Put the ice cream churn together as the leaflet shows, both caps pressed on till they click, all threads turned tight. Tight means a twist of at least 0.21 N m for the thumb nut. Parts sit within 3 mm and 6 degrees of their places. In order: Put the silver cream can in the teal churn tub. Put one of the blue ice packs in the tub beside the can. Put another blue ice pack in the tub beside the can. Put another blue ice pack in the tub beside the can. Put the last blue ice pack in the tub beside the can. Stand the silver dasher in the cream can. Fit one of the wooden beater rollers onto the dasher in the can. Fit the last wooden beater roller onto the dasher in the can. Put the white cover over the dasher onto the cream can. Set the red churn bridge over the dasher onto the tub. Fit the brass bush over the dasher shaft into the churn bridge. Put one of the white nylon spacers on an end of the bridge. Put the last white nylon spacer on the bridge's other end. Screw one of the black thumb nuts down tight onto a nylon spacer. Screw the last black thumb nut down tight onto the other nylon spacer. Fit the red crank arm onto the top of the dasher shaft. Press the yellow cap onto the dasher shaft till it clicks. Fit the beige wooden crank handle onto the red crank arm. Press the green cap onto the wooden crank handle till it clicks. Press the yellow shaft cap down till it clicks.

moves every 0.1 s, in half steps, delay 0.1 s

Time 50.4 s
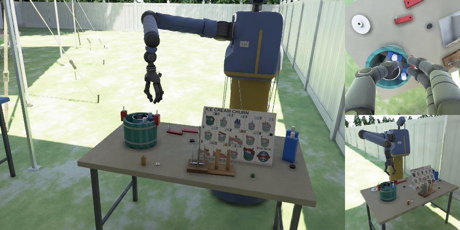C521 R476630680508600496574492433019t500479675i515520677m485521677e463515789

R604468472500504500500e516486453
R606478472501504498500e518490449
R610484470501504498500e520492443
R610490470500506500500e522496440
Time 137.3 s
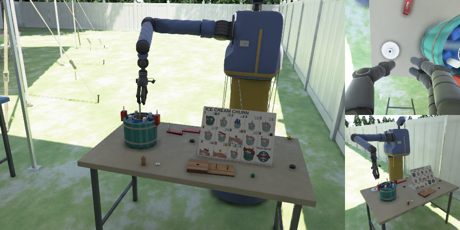C521 R452651732498600496483496402035t500471677i515528678m485528678e458528836

R508582560501476498500
R505590548500480500500
R504594530500484500500
R505592518500486500500
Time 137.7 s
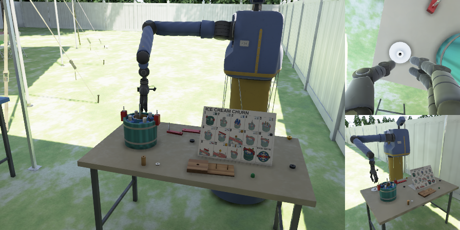C521 R453670744500600497500497400035t500471677i515528678m485528678e459534844

R503574508
R503550503498496499500e500520480
R501524503e500520491
R501508503e501514503
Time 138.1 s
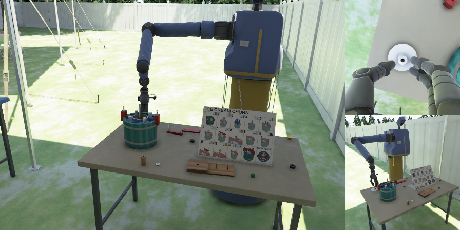C521 R453685745501600497505497400035t500470677i515528678m485528678e459538839

R502498501499500502500e501510503
Re500506500
hold
hold
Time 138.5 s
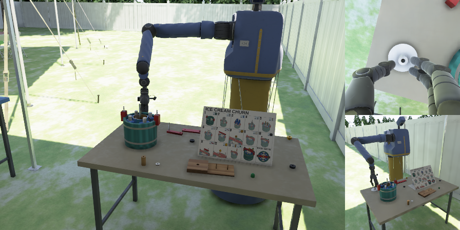C521 R453685745500600497505497400035t500470677i515528678m485528678e459540840

hold
hold
R504516502
R501534503e499516482
R501538503e499524482
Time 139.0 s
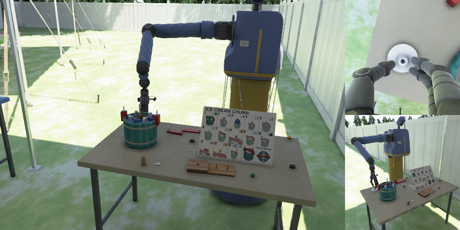C521 R453688745500600497505497400035t500470677i515528678m485528678e459540839

R502530501e499518487
R504516500e500510491
hold
hold
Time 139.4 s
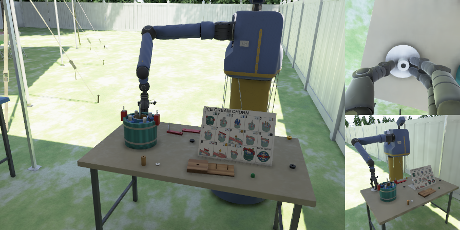C521 R453694745500600497505497400035t500470677i515528678m485528678e458543836

R501496503t500504500i500496500m500496500
Rt500505500i500495500
Rt500505500m500496500
Rt500505500i500495500m500496500
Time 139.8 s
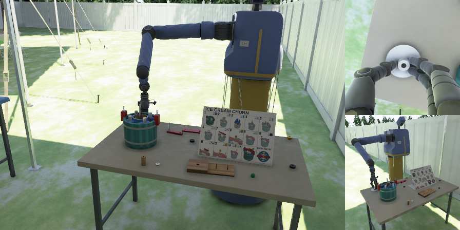C521 R453694746500600497505497400028t500474677i515524678m485525678e458543837

Rt500505500i500495500m500496500
Rt500505500i500495500m500496500
Rt500499500i500501500m500496500
Rt500502499i500498499m500500501
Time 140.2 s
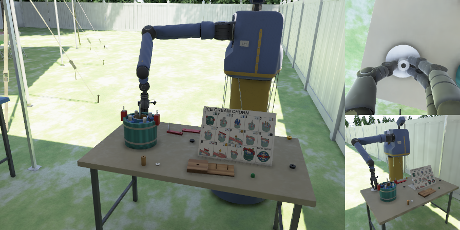C521 R453694746500600497505497400021t500478677i515522679m485521678e458543837

Rt500509497i500493498m500495499
Rt500516494i500487496m500491496
Rt500518493i500485495m500488495
hold
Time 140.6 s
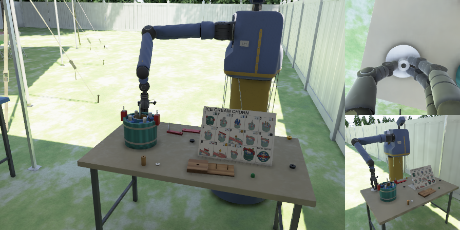C521 R453694746500600497505497400019t500479676i515521678m485520678e458543837

Rt500514495i500487496m500491497
Ri500488496
hold
R502492501
R503470499
R503444497
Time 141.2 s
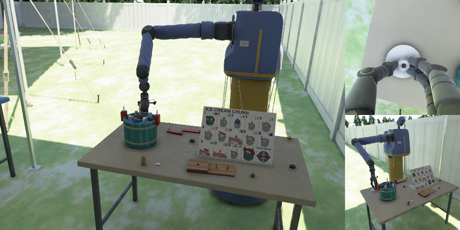C521 R453694746500600497505497400018t500479676i515521678m485520678e458543837

R501416492
R498400486i500487496m500490497
R496394474t500516494i500485495m500489496
R495394463t500518492i500484494m500487495
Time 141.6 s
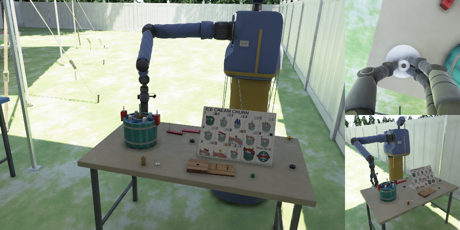C521 R453679744500600496505496400018t500479676i515521678m485520678e459541843

R493400451t500519492i500483494m500486495e494478473
R491404441e494476458
R490410434e493478447
R488416427e494476438
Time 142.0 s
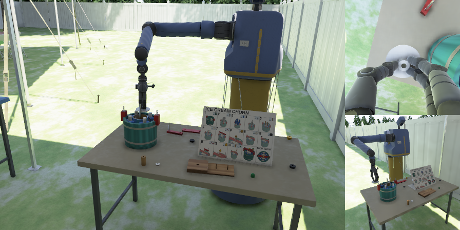C521 R451658734500600496505496400018t500480676i515521678m485519678e459536839

R488424423
R485426419
R487432416
R487438411e503466408
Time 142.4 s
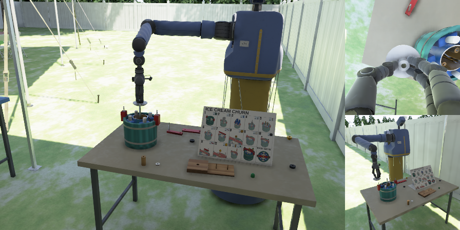C521 R447642718500600497505497400018t500480676i515521678m485519678e458531826

R486440408e509440399
R486440408e514436403
R483440409e517454401
R484446408e520472400
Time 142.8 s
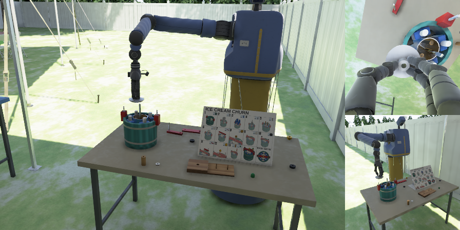C521 R444630699500600497505497400018t500480676i515521678m485519678e459520806

R485454406e524476395
R486466413e530468397
R491490437e526476422
R497514468e514500454
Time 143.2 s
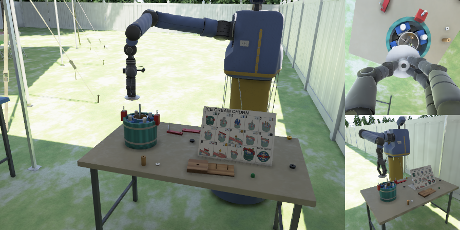C521 R440621679501600497505497400018t500480676i515521678m485519678e464513786

R499520493
R500508500t500513495i500487495m500491496
Ri500488496m500491497
hold
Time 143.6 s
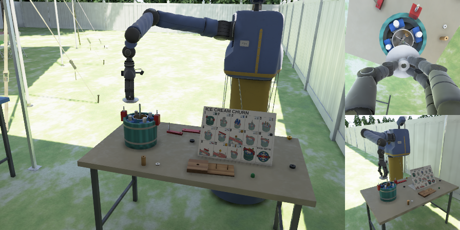C521 R439624675500600497505497400018t500480676i515521678m485519678e466512781

hold
R504498502
hold
R503498503
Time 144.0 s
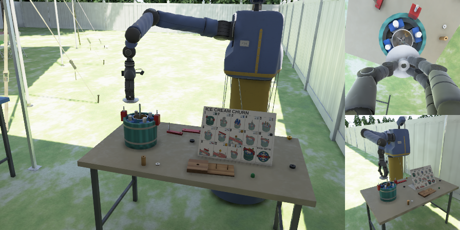C521 R439624674500600497505497400018t500480676i515521678m485520678e466512780

hold
R503496503
hold
hold
R516496503
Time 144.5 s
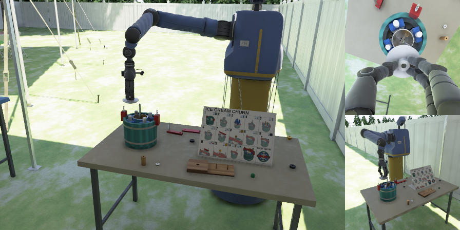C521 R439624675500600497505497400018t500480676i515521678m485520678e466513781

R531496503
R538496504
R538496504
R535498505499500497500
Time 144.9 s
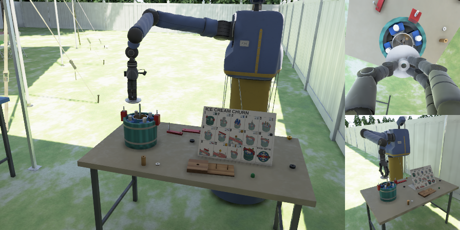C521 R443624675500600497505497400018t500480676i515521678m485520678e465513782

R535498505
R533500504
R530500502i500487495m500490496
R521502503t500515494i500485494m500488495e502502490
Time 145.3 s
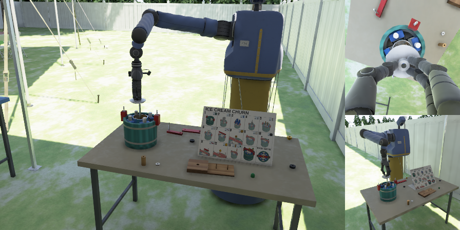C521 R450625676501600496505496400018t500480676i515521678m485520678e465513784

R510506502t500517493i500484494m500487495
R504508502t500516494i500485495m500488496
R501510503t500513496i500488496m500491497
R502512501
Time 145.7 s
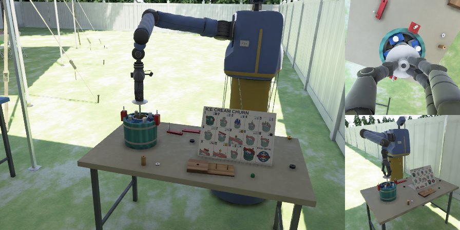C521 R452627676501600497505497400018t500480676i515520678m485519677e465514784

R504518502
R504524502
R504532502
R504538502
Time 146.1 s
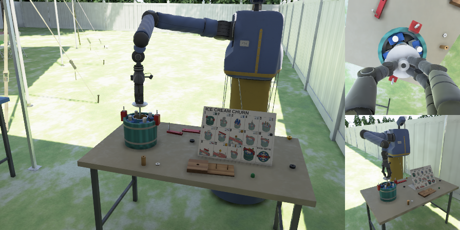C521 R452631676501600497505497400018t500479677i515521678m485519677e465516783

R503546503e502520486
R503548503
R504542502t500514494m500490496
R504534502t500513495m500491497
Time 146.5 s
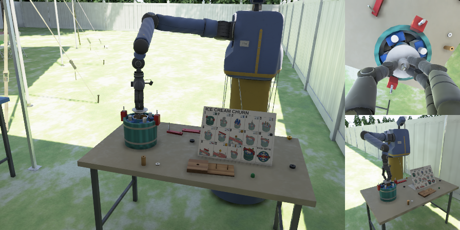C521 R452641676501600497505497400018t500479677i515521678m485519677e465519782

R504524502
R504518502
R504514502
R504510502
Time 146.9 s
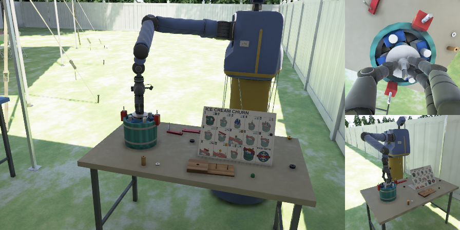C521 R452648676501600497505497400018t500479677i515521678m485519677e465523780

R504506502
R502504501
R502502501
hold
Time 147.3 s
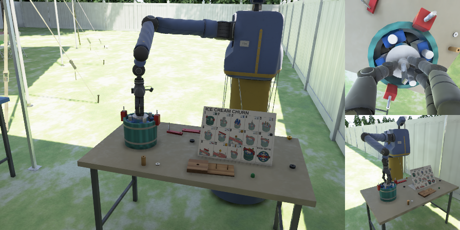C521 R453651676501600497505497400018t500479677i515521678m485519677e465524780

hold
hold
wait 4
Rt500507498i500494498m500495498
Rt500499500i500499500m500499500
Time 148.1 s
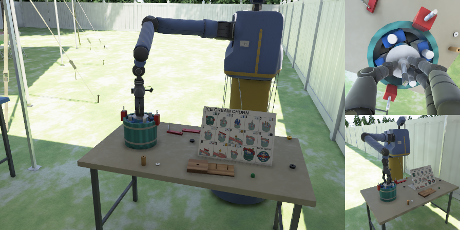C521 R453651676501600497505496400018t500479677i515521678m485519677e465524780

Rt500499500i500501500m500501500
Rt500498500i500503500m500503500
Rt500497500i500504500m500504500
hold
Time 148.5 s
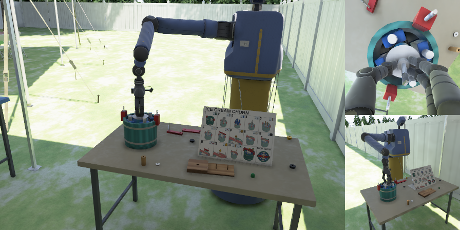C521 R453651676501600497505497400023t500476677i515523678m485522678e465524780

Rt500497500
hold
Rm500501500
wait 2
R504474502
R504454502
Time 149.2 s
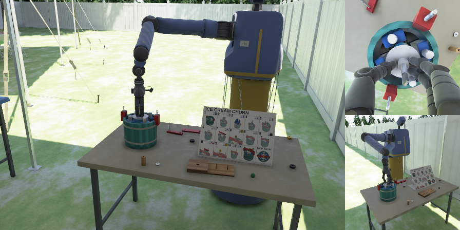C521 R453651676501600497505496400029t500473677i515525679m485525678e465524780

R502444501e503476499
R504454502e504482491
R504470500
hold
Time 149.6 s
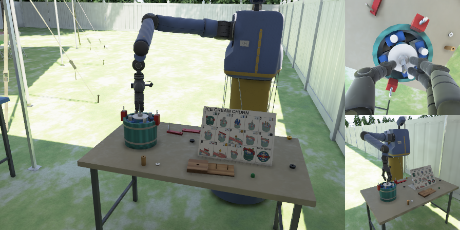C521 R453642676501600496505496400029t500473677i515526679m485525678e464520782

hold
hold
hold
Rt500491503i500509503m500510503
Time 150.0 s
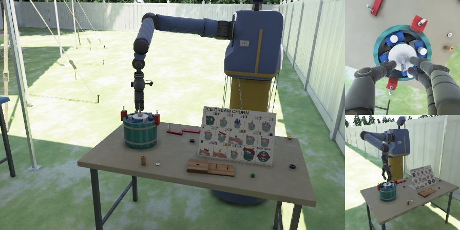C521 R453641676501600497505496400029t500473677i515526679m485525678e465519782

Rt500470506i500530505m500530506
Rt500453504i500548503m500551503
Rt500450497i500549497m500552497
Rt500466494i500536494m500536494
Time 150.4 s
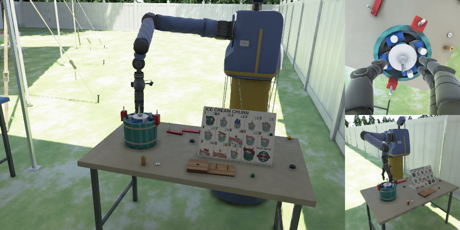C521 R453641676501600497505496400105t500436683i515563684m485564684e465519782

Rt500479494i500520495m500518495
hold
hold
R507470503500492500500t500504500i500496500m500496500
